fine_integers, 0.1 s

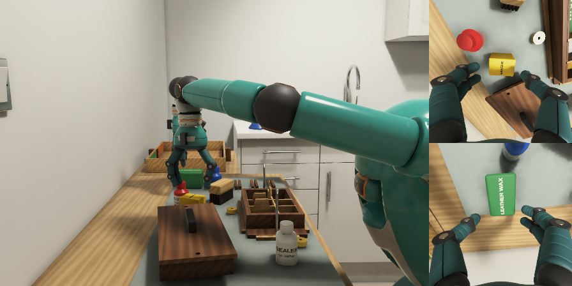R 643 -328 934, 0 0 -100, 8 100 0, 70, tips 0 -44 145, 12 43 146, -12 43 147. L 590 -45 935, 0 -1 -100, -91 41 0, 70, tips 0 44 146, 12 -43 147, -12 -43 146. Base. Camera 512 904 1197, 2 -99 -17, -100 -1 -2
64343,-32815,93400,1336,31379,1,7047,0,-4426,14530,1152,4337,14619,-1151,4327,14683,59020,-4474,93523,17095,-26335,95,7001,0,4406,14555,1152,-4324,14669,-1151,-4286,14647,0,0,0

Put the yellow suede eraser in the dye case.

64366,-32826,93320,1352,31317,-53,7103,0,-4423,14506,1151,4373,14620,-1151,4303,14656,59019,-4473,93523,17085,-26334,67,7026,0,4412,14548,1151,-4301,14643,-1151,-4320,14648,2,-2,-1
